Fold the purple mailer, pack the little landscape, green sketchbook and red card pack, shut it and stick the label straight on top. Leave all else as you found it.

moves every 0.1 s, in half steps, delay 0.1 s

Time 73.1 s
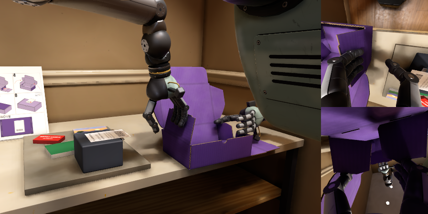C511 R564556465412514455544487411097t500442645i523554647m500557647r477557647e651497427 L507547428514597519414521454053t500536645i523466646m500465647r477465646e445466363

Li500499501
L500500500
hold
hold
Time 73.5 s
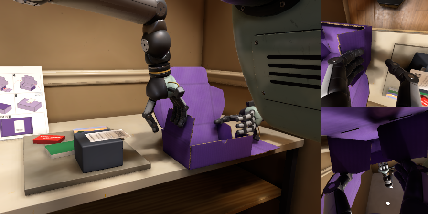C511 R564556465412514455544487411097t500442645i523554647m500557647r477557647e651497426 L506547428513597519413521455053t500536645i523466647m500465647r477465646e446466363

L500500500
L500502500i500499500
hold
hold
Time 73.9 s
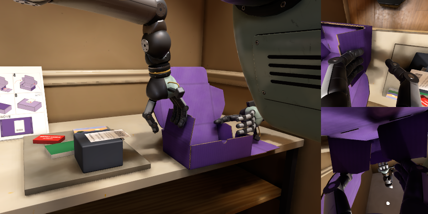C511 R564556465412514455543487411097t500442645i523554647m500557647r477557647e651497426 L506547428513597519413521455053t500536645i523466647m500465647r477465646e446466363

hold
R503520490498502499500t500507501i500498500m500495500r500494500 L502494501
R503522490496502499500t500518500i500490500m500487500r500487500 L503490503e505480504
R503522488494502498500t500529498i500485500m500482500r500482500 L507484506i500499499e510474507
R505522489t500538493i500480499m500478499r500478499 L515484515e522472517
